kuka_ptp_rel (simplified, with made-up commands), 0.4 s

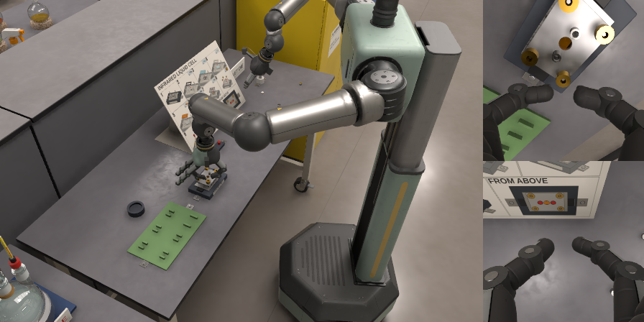R joints 100 75 -120 132 -65 -37 -108, 452 -374 142, 42 -16 -89, -36 -93 0, 17, tips 0 -18 145, 23 103 129, 0 16 146, -23 102 130. L joints 83 24 -102 81 -74 -4 158, 561 131 69, -1 -1 -100, -98 -18 1, 17, tips 0 18 129, 23 -103 129, 0 -17 131, -23 -103 129. Torso joints 792. Base. Camera 368 1210 1146, 5 -74 -67, -100 -7 0

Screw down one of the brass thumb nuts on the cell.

R: GRIP(17.0)
L: PTP_REL {A1 -0.83, A2 -0.46, A3 -0.28, A4 -1.05, A5 0.75, A6 -0.39, A7 -0.58}
L: GRIP(17.0)
